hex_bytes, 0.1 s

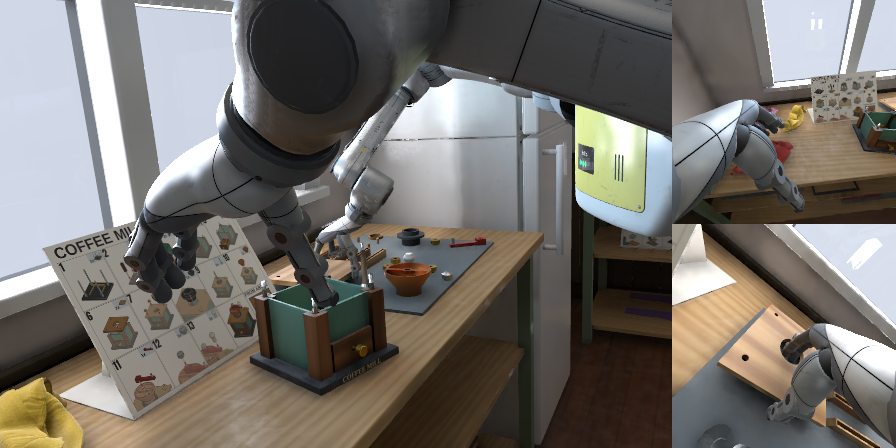R -34 434 1362, 0 100 0, -87 0 49, 78, tips 11 4 134, 26 98 135, 7 98 136, -11 44 71. L -74 131 426, 8 86 50, 94 10 -32, 104, tips 9 10 133, 25 -112 135, 6 -113 135, -11 -113 131. Base. Camera 473, -2 23 97, 100 8 0

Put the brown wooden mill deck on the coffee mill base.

8008008008008008004AA8078368008007CB8008007D8800800800800800800800800800800000800800800800800800800800800800800800800800800
